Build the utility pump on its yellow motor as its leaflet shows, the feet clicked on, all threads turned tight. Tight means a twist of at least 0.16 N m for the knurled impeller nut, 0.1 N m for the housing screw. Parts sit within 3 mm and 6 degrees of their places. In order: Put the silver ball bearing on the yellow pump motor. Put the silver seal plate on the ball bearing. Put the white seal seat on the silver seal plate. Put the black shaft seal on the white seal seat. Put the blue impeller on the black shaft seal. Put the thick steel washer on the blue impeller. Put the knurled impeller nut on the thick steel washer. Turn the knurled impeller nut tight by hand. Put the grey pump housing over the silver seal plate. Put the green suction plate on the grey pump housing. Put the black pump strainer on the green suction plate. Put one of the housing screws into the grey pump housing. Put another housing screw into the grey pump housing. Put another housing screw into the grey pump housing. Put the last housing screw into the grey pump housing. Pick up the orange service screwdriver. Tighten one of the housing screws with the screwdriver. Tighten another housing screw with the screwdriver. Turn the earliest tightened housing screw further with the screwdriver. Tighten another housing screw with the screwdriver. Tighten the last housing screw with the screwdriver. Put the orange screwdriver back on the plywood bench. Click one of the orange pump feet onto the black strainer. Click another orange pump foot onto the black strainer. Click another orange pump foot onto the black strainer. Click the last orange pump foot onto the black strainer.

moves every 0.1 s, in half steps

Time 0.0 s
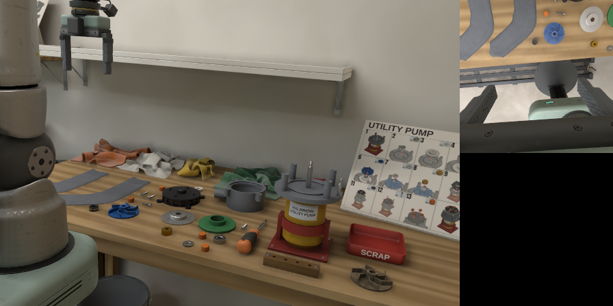C514 R414517497500600500593500464110e416450407

hold
R500496500
R500484500e500484500
R500468500e500466500
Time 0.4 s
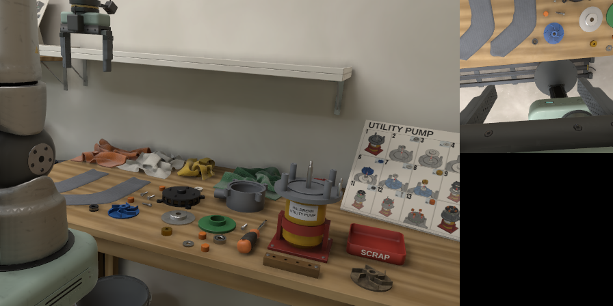C514 R414516497500600500593500464110e416449407

R500456500e500456500
R500448500e500456500
R500450500e500458500
R500458500e500460500
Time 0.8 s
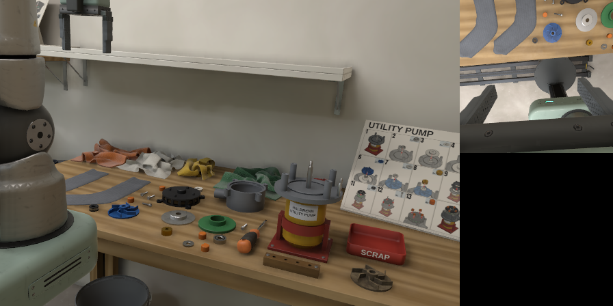C514 R414505497500600500593500464110e416439407

R500460500e500460500
R500460500e500460500
R500460500e500460500
R500462500e500460500
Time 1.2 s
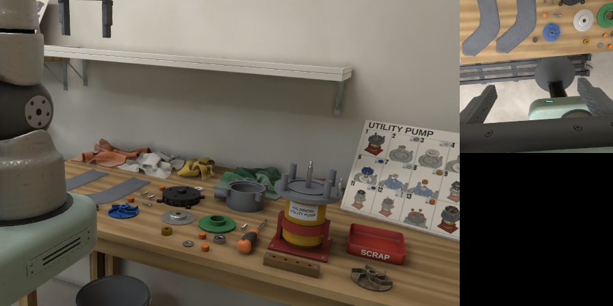C514 R414495497500600500593500464110e416430407

R500466500e500460500
R500476500e501462502
hold
hold
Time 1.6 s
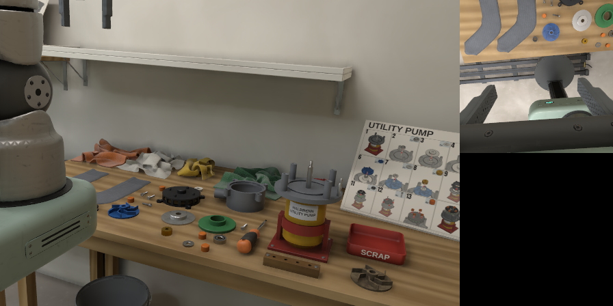C514 R414491497500600500593500464110e416423407

hold
hold
hold
B500498498
B500489490
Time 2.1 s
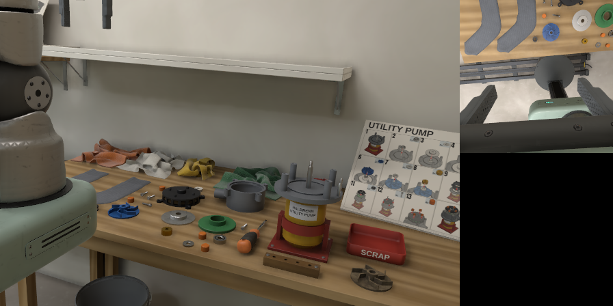C514 R414491497500600500593500464110e416423407

B500475475
B501460461
B502452455
B503453456
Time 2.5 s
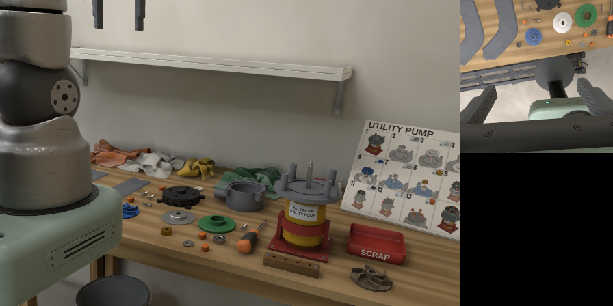C514 R439491491500600500589500454110e432423401

B504463464
B503479478
hold
hold
